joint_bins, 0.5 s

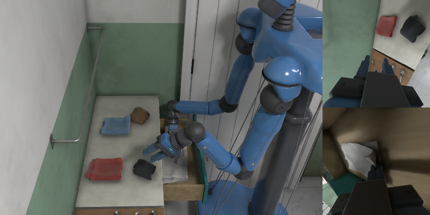R joints 21 0 78 35 -93 -24, 398 -201 651, 0 62 -79, -1 -79 -62, 4. L joints 6 4 139 10 -93 -93, 534 226 1019, 76 -9 -64, -64 0 -77, 39. Torso joints 626. Base. Camera 543 1187 2014, -4 -79 -62, -100 4 2

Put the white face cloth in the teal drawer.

125 126 134 125 129 132 45 128 128 128 128 128 128 105 128 128 128 128
